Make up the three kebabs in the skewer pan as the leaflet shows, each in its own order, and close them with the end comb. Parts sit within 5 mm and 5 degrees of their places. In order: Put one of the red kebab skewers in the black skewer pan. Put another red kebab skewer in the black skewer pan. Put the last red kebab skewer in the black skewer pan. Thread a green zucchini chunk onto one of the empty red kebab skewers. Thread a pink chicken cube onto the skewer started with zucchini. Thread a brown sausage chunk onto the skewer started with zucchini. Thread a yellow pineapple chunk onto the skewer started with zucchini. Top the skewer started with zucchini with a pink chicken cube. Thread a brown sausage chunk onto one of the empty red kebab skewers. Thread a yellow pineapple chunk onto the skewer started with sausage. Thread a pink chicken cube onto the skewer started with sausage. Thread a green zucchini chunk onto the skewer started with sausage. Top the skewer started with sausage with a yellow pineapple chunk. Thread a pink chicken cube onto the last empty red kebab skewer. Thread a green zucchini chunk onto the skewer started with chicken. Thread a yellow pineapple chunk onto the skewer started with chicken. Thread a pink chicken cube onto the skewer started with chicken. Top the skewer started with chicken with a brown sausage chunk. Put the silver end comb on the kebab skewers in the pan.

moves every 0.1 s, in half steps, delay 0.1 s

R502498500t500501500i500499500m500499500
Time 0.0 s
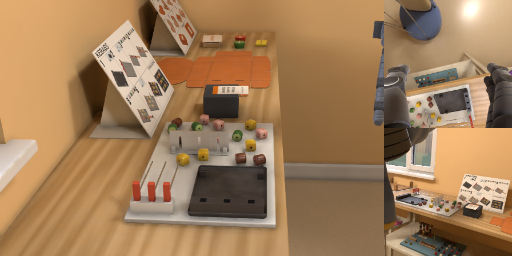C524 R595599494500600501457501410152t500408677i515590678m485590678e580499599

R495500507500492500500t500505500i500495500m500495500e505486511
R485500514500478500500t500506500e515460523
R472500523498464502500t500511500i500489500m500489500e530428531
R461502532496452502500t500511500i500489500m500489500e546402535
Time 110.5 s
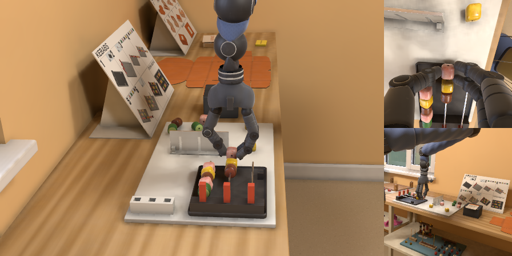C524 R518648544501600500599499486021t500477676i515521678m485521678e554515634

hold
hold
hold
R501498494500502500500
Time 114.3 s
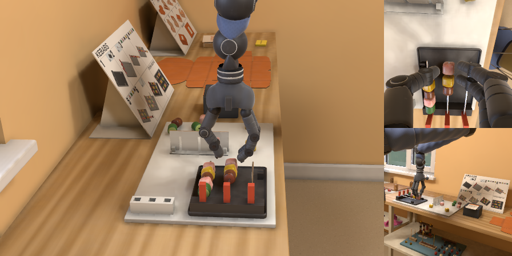C524 R516642534500600500599500483033t500471677i515527679m485527678e550513627

R462466571500494496500
R455486582500494496500t500498500i500503500
R454494586502496496500e526496537
R453496584502496498500m500501500e524494529
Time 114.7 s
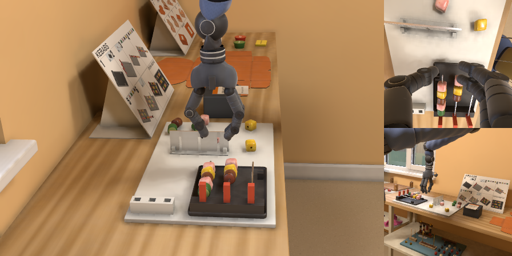C524 R507636551503600499599497487038t500469677i515530679m485530678e558508636

R455498582502494498500e521498528
R455498584502494498500e519502526
R454498586502496498500e514502520
R456498586500496498500e512502517
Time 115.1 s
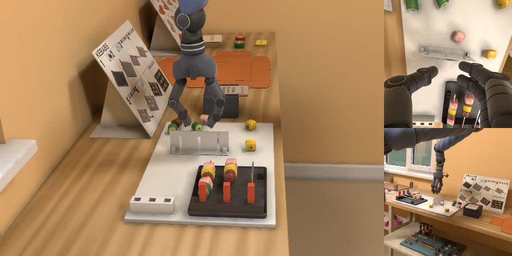C524 R497636570505600499599494491040t500468677i515531679m485530678e562507642

R455498584500496498500
R455498582502496498500
R455500582502494498500
R455508580502494498500
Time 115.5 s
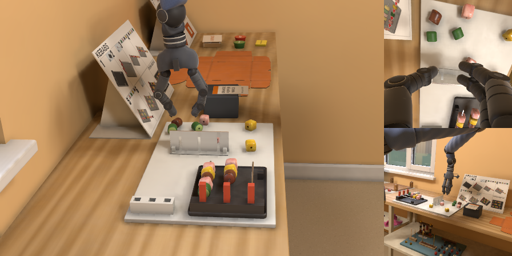C524 R487636589508600499600492495040t500468677i515531679m485530678e565507645

R462528573502496498500
R470542556502496500500
R483546530
R493536509502498500500
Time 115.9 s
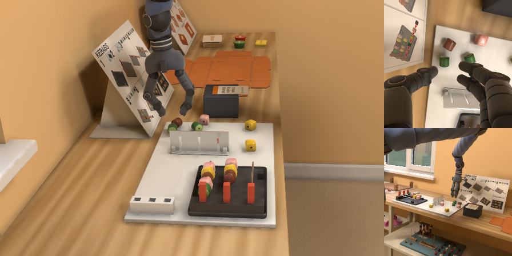C524 R479643604510599499599490498040t500468677i515531679m485530678e563512645

R500518498
hold
hold
hold
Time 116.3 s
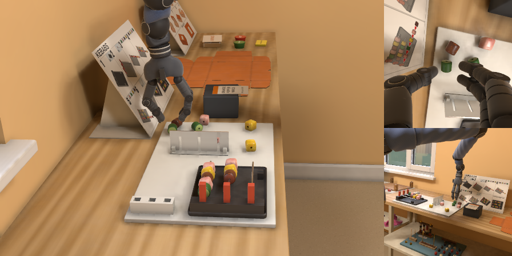C524 R478647604511599500599489499040t500468677i515531679m485530678e562515645

R502518498e494512497
R502536498500502500500
R500538496
R500530496
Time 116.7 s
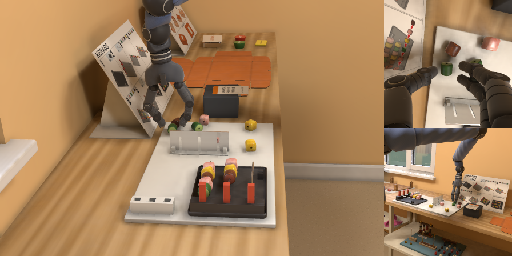C524 R479652605511599500599489498040t500468677i515531679m485530678e561517644

R502514496
R502502498
hold
Rt500504500i500494500m500495500
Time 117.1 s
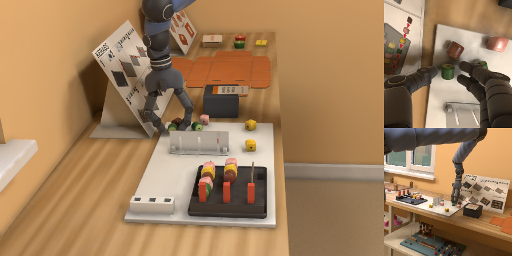C524 R478655604511599500599489498040t500468677i515531679m485530678e560520644

Rt500505500m500494500
Rt500505500i500494500
Rt500505500i500493500m500494500
Rt500505500i500494500m500494500
